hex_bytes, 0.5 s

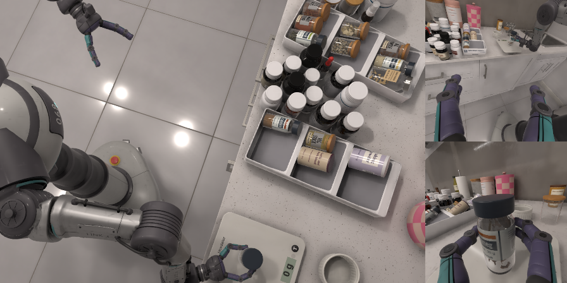R 83 886 -59, 96 2 28, 28 0 -96, 39, tips 0 -25 96, 8 26 97, -8 26 97. L -223 765 405, 65 42 -64, -66 -10 -74, 83, tips 0 50 96, 8 -49 97, -8 -49 97. Camera 981, 0 97 24, 100 0 0

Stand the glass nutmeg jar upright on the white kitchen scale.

7567FE7F880483C806B47800800800800800800800800800800800800800800800000800800800800800800800800800
